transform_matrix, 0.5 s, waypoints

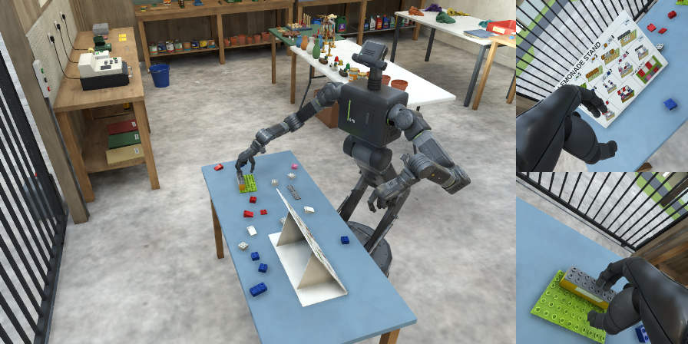R 486 -392 88, 1 2 -100, 86 -51 0, 41, tips 15 19 124, 24 74 125, 6 74 125, -10 40 66, -21 39 60. L 422 423 313, 0 0 -100, -82 57 0, 47, tips 15 -15 124, 24 -78 125, 6 -77 125, -10 -40 66, -21 -39 59. Base. Camera 1476 1058 1260, -49 -67 -56, -79 61 -3
right matrix: 0.514 0.858 0.010 0.486 0.858 -0.514 0.016 -0.392 0.018 0.000 -1.000 0.088; gripper: 0.041; thumb: 0.015 0.019 0.124; index: 0.024 0.074 0.125; middle: 0.006 0.074 0.125; ring: -0.010 0.040 0.066; little: -0.021 0.039 0.060
left matrix: -0.571 -0.821 -0.002 0.422 -0.821 0.571 0.002 0.423 -0.001 0.002 -1.000 0.313; gripper: 0.047; thumb: 0.015 -0.015 0.124; index: 0.024 -0.078 0.125; middle: 0.006 -0.077 0.125; ring: -0.010 -0.040 0.066; little: -0.021 -0.039 0.059
base: 0.000 0.000 0.000

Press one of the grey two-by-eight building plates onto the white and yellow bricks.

right matrix: 0.510 0.860 0.010 0.488 0.860 -0.510 0.020 -0.401 0.022 -0.002 -1.000 0.067; middle: 0.006 0.074 0.126; ring: -0.010 0.040 0.067
left matrix: -0.566 -0.824 0.000 0.423 -0.824 0.566 0.002 0.423 -0.001 0.001 -1.000 0.313; index: 0.024 -0.077 0.125
base: 0.000 0.000 0.001
